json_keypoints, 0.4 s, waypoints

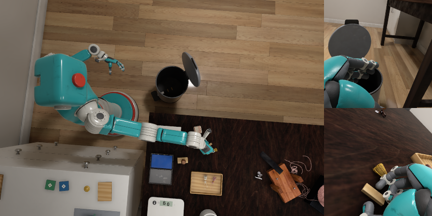R 367 -562 760, 33 -9 -94, -7 -100 7, 11, tips 12 17 72, 11 45 73, 4 29 49, -7 27 44, -14 26 39. L 255 64 641, -38 -79 -48, -89 45 -4, 63, tips 10 8 81, 14 -69 82, 3 -70 83, -8 -70 80, -19 -69 68. Camera 262 -323 1639, 5 6 -100, 76 -65 0
{"right": {"points": [327.0, -551.3, 872.8, 368.2, -546.4, 759.2, 366.1, -576.9, 761.3], "thumb": [11.5, 16.5, 72.1], "index": [11.3, 45.3, 73.0], "middle": [4.1, 28.8, 48.9], "ring": [-6.5, 26.8, 43.5], "little": [-14.4, 25.8, 39.4]}, "left": {"points": [299.9, 159.1, 698.9, 217.4, 83.0, 639.4, 291.7, 45.4, 642.9], "thumb": [9.9, 7.6, 81.4], "index": [13.9, -69.4, 82.1], "middle": [2.6, -69.7, 82.7], "ring": [-8.3, -70.2, 80.2], "little": [-18.6, -68.6, 67.6]}}

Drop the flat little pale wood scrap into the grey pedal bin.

{"right": {"points": [327.2, -551.4, 872.1, 368.0, -551.3, 758.8, 366.6, -572.5, 760.2], "thumb": [11.1, 21.8, 72.0], "index": [12.0, 36.5, 73.1], "middle": [4.1, 28.8, 49.0], "ring": [-6.6, 26.8, 43.6], "little": [-14.3, 25.8, 39.5]}, "left": {"points": [300.0, 159.0, 698.8, 217.5, 82.9, 639.3, 291.8, 45.2, 642.9]}}
